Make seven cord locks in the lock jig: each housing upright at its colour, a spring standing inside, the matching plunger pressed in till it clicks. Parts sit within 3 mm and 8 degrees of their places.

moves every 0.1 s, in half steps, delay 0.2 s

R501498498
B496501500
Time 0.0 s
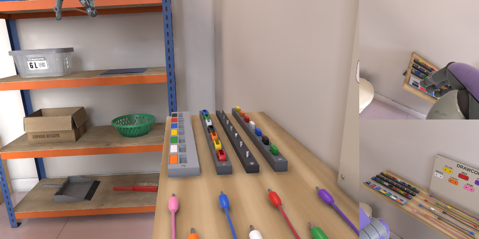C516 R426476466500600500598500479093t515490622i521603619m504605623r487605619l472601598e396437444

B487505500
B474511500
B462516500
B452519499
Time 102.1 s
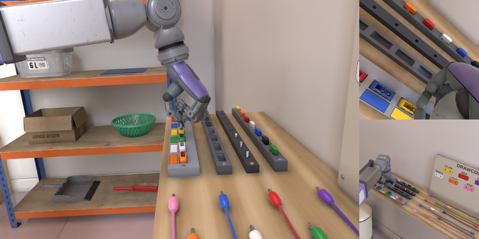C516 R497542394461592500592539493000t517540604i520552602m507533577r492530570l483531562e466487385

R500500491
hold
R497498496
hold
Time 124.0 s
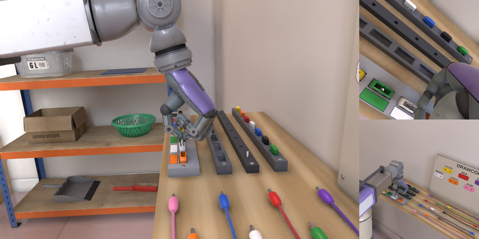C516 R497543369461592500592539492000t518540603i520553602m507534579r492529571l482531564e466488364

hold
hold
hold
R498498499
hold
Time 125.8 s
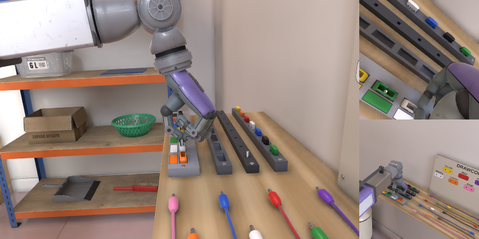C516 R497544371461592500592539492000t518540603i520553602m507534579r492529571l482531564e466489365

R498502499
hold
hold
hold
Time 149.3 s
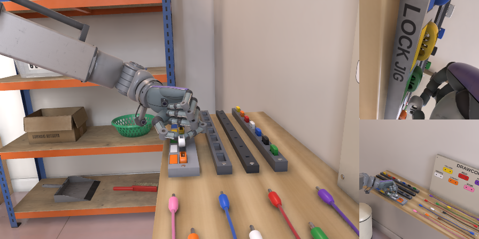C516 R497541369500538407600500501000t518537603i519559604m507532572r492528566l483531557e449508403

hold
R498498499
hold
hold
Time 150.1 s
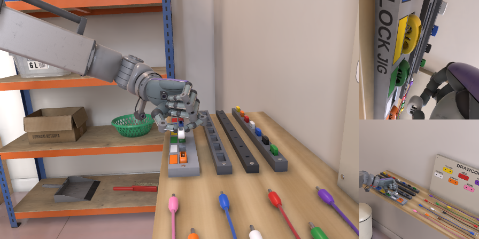C516 R497538369500538408600500501000t518537603i519559604m507532570r492528564l483531557e449505403

R524494476536500501500
R522494475537500499500
R521494477537500499500
R521494477537500499500
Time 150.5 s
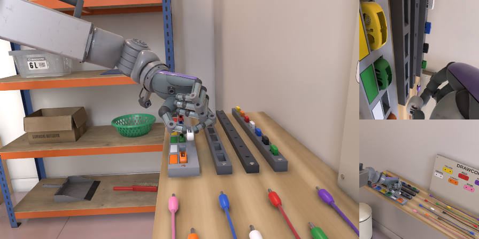C516 R501538366500556417600501500000t518537603i519559604m507532570r492528564l483531557e452497395

R522494475537500499500
R522492475537500499500
R521494477537498499500
R521494477537500499500
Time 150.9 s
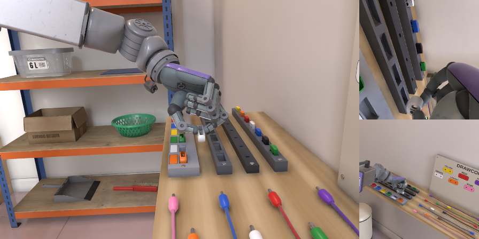C516 R506537362500575433600500500000t518537603i519559604m507532570r492528564l483531557e455490385

R522494475537500499500
R523498474537500499500
R524502472537500499500
R525506473537500499500
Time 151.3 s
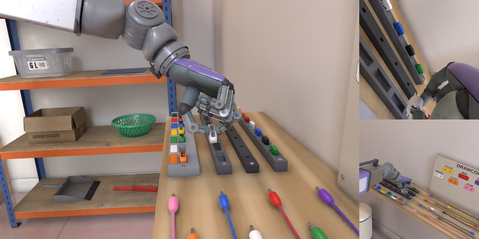C516 R511537358500590457600500500000t518537603i519559604m507532570r492528564l483531557e459484373

R525508473536500501500
R525508473536500501500
R525506473537500499500
R525506473537500499500
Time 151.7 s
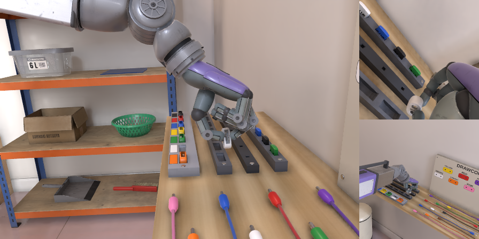C516 R516539354499598480600501501000t518537603i519559604m507532570r492528564l483531557e464483360

R525506473537500499500
R525508473537500499500
R523506474537500499500
R515504481537500499500
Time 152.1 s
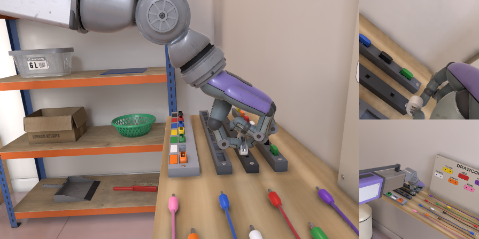C516 R522541350499600504600501501000t518537603i519559604m507532570r492528564l483531557e469484346

R505502491535500498500
R499500497534502500500
R498498499536500501500t501503499i500495497r499501498
R498500499538500500500
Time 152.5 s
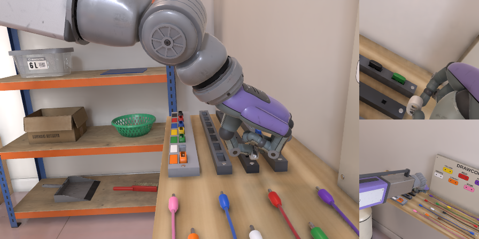C516 R525542348500596528600500501000t518537603i519559604m507532570r492528564l483531557e473488333

R498500499537500499500
R498500499537500499500
R498500499536500501500
R498500499536500501500
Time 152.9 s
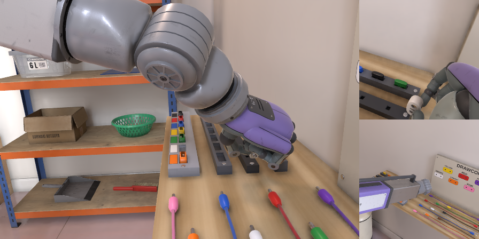C516 R525542349500586551600500501000t518536604i519559604m507532570r492529564l483532556e473492325

R498500499536500501500
R498498499537500499500
R497496496538500500500
R498494499541500499500
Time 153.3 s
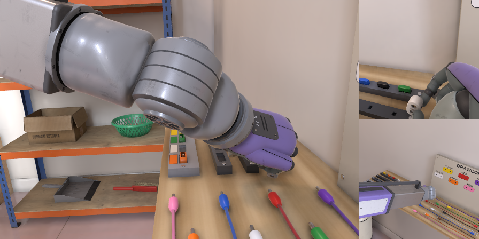C516 R525542349499571570600500501000t518536604i519559604m507532570r492529564l483532556e474499318

R498492499541500499500
R498494499540500501500
R498494499538500500500
R498494499538500500500
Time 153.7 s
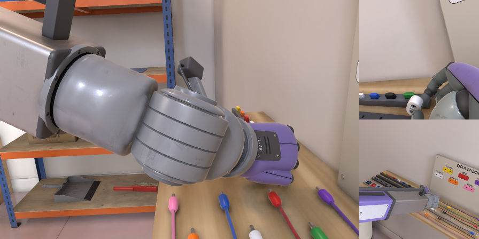C516 R525540350499550587600500501000t518536604i519559604m507532570r492529564l483532556e475507311

R498494499538500500500
R498494499525500500500
hold
hold
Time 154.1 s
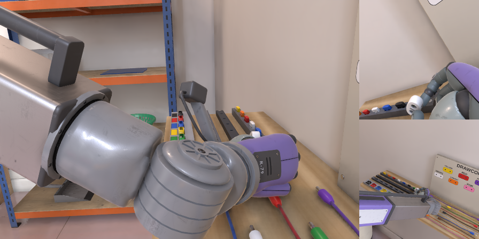C516 R525538350499526596600500501000t518536604i519559604m507532570r492529564l483532556e475517308

hold
R500494500486500502500
R500490500475500500500
R497494501491500500500
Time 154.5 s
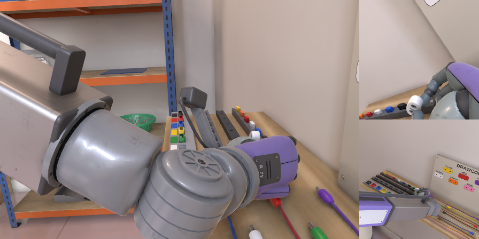C516 R525538350499525597600500501000t518536604i519559604m507532570r492529564l483532556e475518307

R497502501513500500500
R498502499504500500500
R499494497487500500500
R498494499496500500500
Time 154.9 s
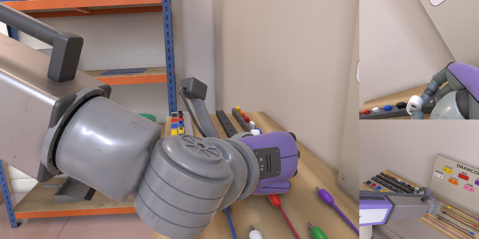C516 R525538351499528596600501501000t518536604i519559604m507532570r492529564l483532556e475516308

R498502499516500499500
R498506499521500499500
hold
hold
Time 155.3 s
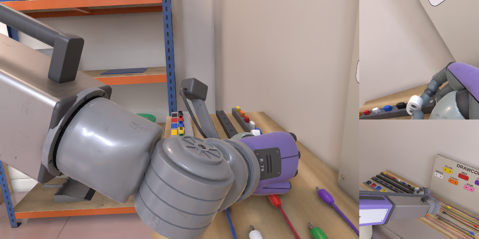C516 R525538351499529596600501501000t518536604i519559604m507532570r492529564l483532556e475516308

hold
R498496499485500499500
R498496499469500499500
R498496499460500499500
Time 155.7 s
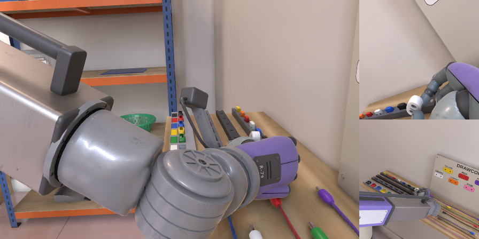C516 R525538351499525597600501501000t518536604i519559604m507532570r492529564l483532556e476518307

R498496499460500499500
R498496499460500499500
R496496498459500501500
R498494499459500501500
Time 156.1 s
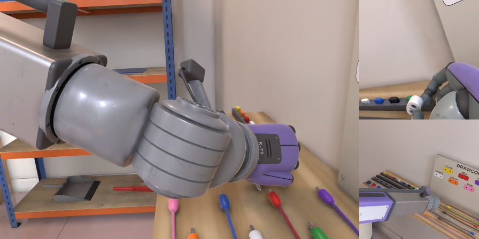C516 R525539350499549587600500501000t518536604i519559604m507532570r492529564l483532556e475509310

R498494499457500500500
R498496499458500498500
R497496501460500499500
R497496501460500499500
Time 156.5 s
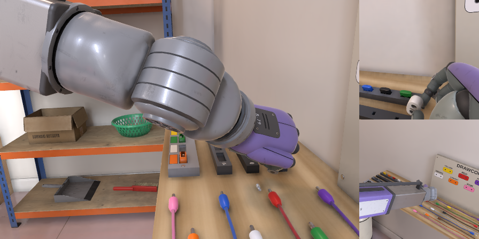C516 R525539349499572570600500501000t518536604i519559604m507532570r492529564l483532556e474499316

R498496499459500501500
R498496499459500501500t499503498r500500499
R498496499460500499500
R497496501458500498500
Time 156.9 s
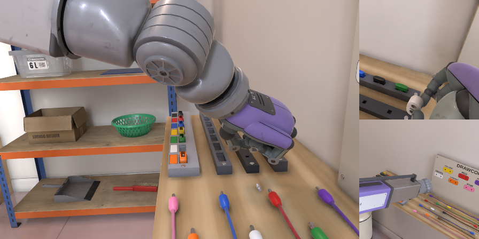C516 R525540348499588548600501501000t518536604i519559604m507532570r492529564l483532556e473491324

R496496503458500498500
R488494510459500501500
R476494519462500500500
R472492524462500500500
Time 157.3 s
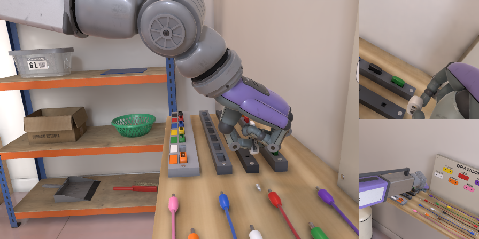C516 R524540348500598522600500501000t517537604i519559604m507532570r492529564l483532556e472486334

R469492525462500500500
R471494525462500500500
R471494525462500500500
R472494524462500500500
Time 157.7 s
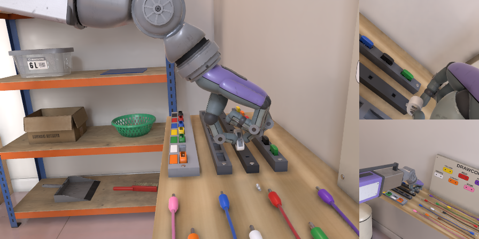C516 R520539351500600499600500500000t517537604i519559604m507532570r492529564l483532556e468482348

R472492524463500501500
R469494525463500501500
R471494525462498500500
R472498524462498500500
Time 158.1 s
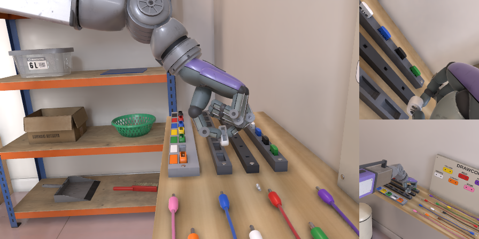C516 R515538355500596474600500500000t517537604i519559604m507532570r492529564l483532556e462482362

R476502521462500500500
R476504521463500501500
R476504521463500501500
R474506520463500501500
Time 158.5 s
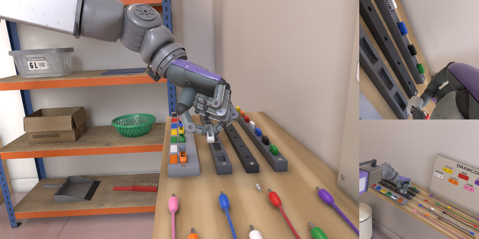C516 R509537360500585447600500501000t517537604i519559604m507532570r492529564l483532556e458485375

R476506519464500499500
R476506519464500499500
R476504521463500501500
R476504521463500501500
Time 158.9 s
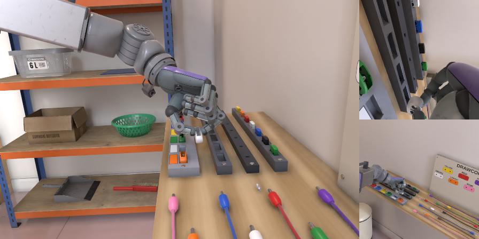C516 R505538363500572430600500501000t517537604i519559604m507532570r492529564l483532556e454491387

R476506521462500500500
R476506521464500499500
R476506519466500500500
R485504512478500500500
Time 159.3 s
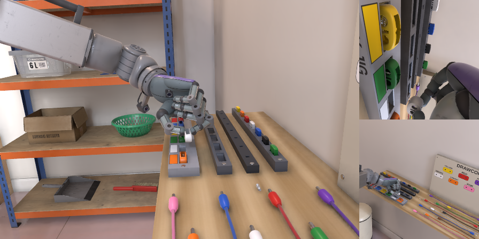C516 R499539367501549413600500501000t517537604i519559604m507532570r492529564l483532556e451500397

R494504503
hold
R499500497
hold
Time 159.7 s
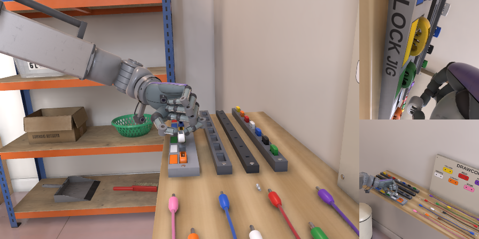C516 R497539369501537407600500501000t517537604i519559604m507532570r492529564l483532556e448507403

hold
R498504499
R498510499t501503498
R498514499
R498514499
hold
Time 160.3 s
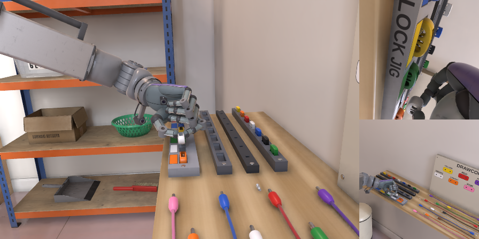C516 R497540369501537407600500501000t517537604i519559604m507532570r492529564l483532556e448507403

R498502499
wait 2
R499500497
R499502497
R499504497
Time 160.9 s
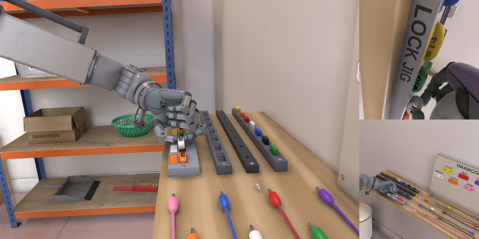C516 R497543369501537407600500501000t518537604i519559604m507532570r492529564l483532556e448509403

R498504499
R498498499
hold
hold
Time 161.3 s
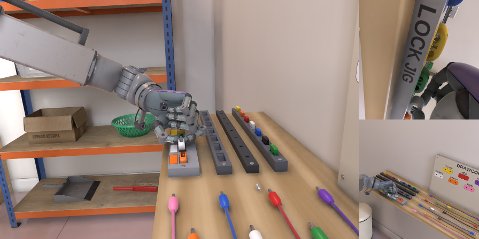C516 R497543369501537407600500501000t517537603i519559604m507532570r492529564l483532556e448510403

hold
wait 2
Ri501495498
Rt500501499i500498499
Rt500499500i500501500r500499500l501500500
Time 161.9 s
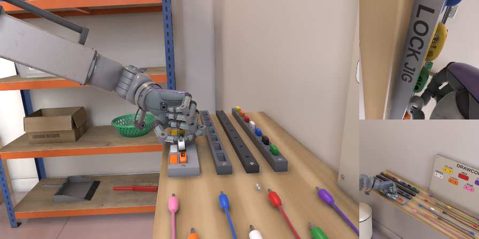C516 R497543369501537407600500501000t518537603i519559604m507532570r492529564l483532556e448510403

Rr500499500l500499500
Rt500499500r500501500l499500500
Rt500499500i500501500r500501500l500501500
Rt500497500i500502500m500500501l500500501
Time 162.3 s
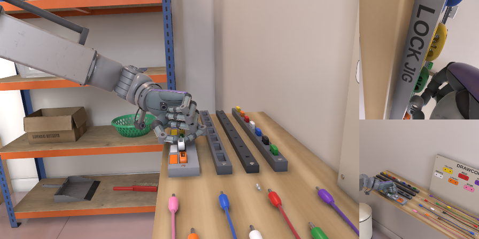C516 R497543369501537407600500501000t518536604i519560604m507532570r492528564l483531556e448510403

Rt500494501i499505501m500500503r500500503l500500502
Rt500495500m500502509r500499505l500500507
Rt500498500m500502509r499501510l501499508
Rm500503507r499501505l500500506
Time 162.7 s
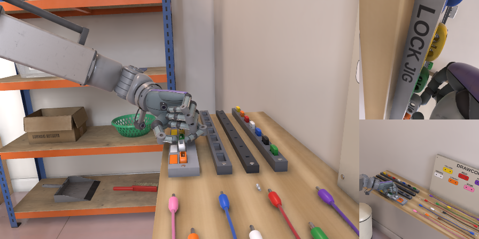C516 R497543369501537407600500501000t518533604i518563605m507532571r492529565l482531557e448510403

Rm499502507r500501503l500500504
Rm499502507r500501503
Rl500501502
Rr500501503l500501502
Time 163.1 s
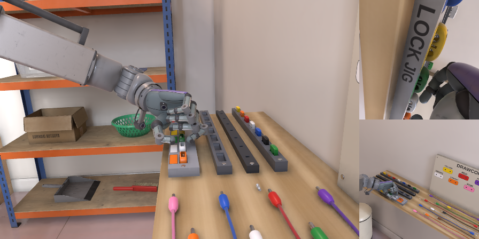C516 R497543369501537407600500501004t518531604i518566605m507534580r491529573l482531564e448510403

Ri500499499m500501502r500501503l500501505
R498496499
R498488499
R498482499
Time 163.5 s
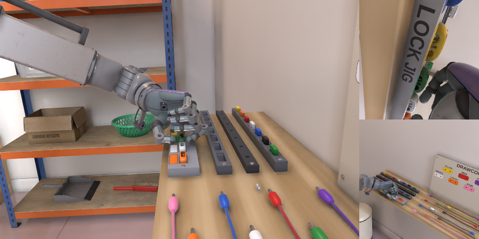C516 R497543369501537407600500501005t518531604i518565605m506536586r492531577l482532569e448510403

R499478497
R499478497
R499478497
R503478495504502500500
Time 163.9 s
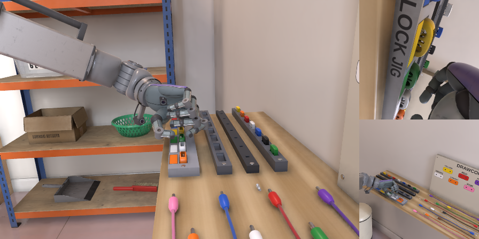C516 R497540369501537407600500501005t518531604i518565605m506536587r492531578l482532570e448507403

R516484479518502500500
R526490464531500501500
R531494453537500499500
R531494453538500500500
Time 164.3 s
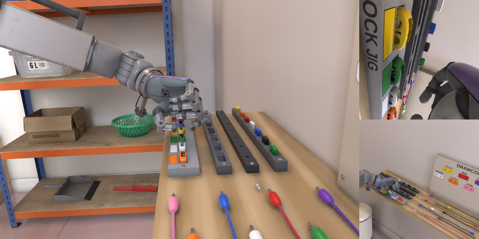C516 R499537367500544410600500500005t518531604i518565605m506536587r492531578l482532570e449502401

R531494453538500500500
R533492454538500500500
R533494454539500498500
R533494454539500498500
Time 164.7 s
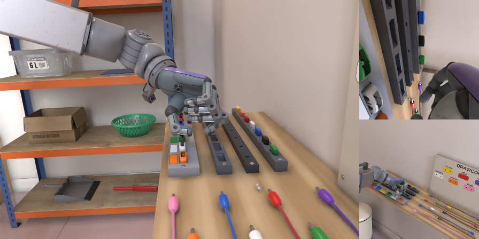C516 R505537359500566424600501500005t518531604i518565605m506536587r492531578l482532570e454493388

R531494453538500500500
R531492453538500500500
R531494453539500498500
R533494454539500498500
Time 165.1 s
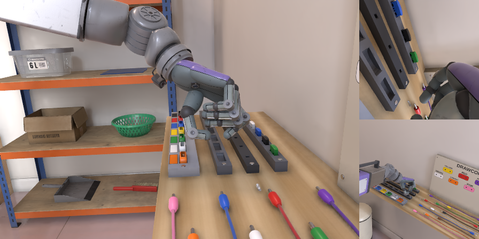C516 R512537351499583444600501500005t518531604i518565605m506536587r492531578l482532570e460486372

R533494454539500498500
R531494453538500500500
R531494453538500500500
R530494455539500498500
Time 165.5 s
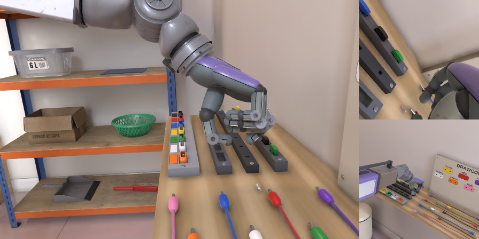C516 R519536343499595468600501500005t518531604i518565605m506536587r492531578l482532570e466482356

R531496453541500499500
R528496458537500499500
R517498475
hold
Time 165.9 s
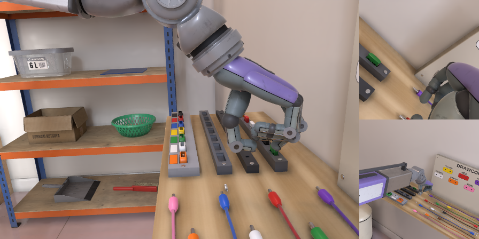C516 R525536335499600494600501500005t518531604i518565605m506536587r492531578l482532570e473480338

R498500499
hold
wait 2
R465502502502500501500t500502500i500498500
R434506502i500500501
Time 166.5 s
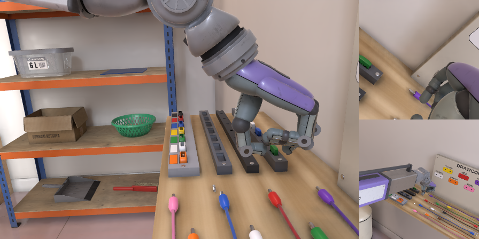C516 R527536333499600500600501501005t518531604i518565605m506536587r492531578l482532570e475480332

R413508502501500498500t500503499i500497499m500499498r500500498l500500499
R418506502t500500501i500499500m500501500r499500500l500500501
R447502502t500502500i501496499m500500501
R478500500i500498499m500500501r500500499l501500500
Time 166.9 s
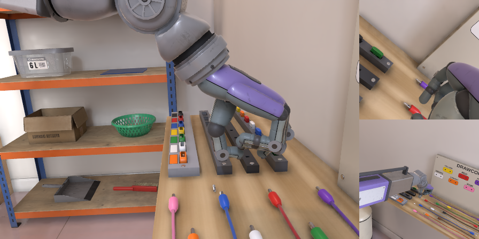C516 R517538333500600500600500500003t518533604i518564605m506536587r492531578l482532570e465481332

R496500498t499500500i500499500r500500499l500501500
Rt500499500i500499500
Rt500502499i500497499m500500498r500500498l501500499
Rt500501500i500500501m500501500r500500501l501500501
